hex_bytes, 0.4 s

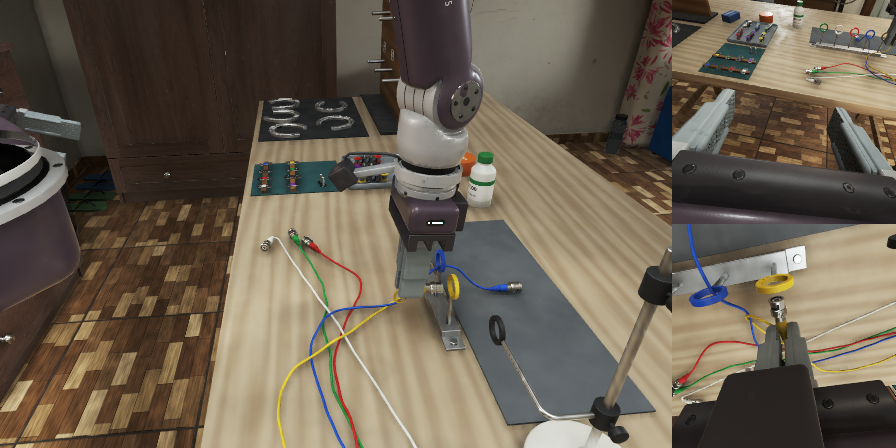R 82 344 442, -7 100 -4, 10 -3 -99, 8. L -410 248 662, 91 32 25, 22 11 -97, 94. Camera 423, -1 51 86, 100 1 0

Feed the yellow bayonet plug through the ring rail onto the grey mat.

80D8068007F07F47F7FEE8008027FE801800800000
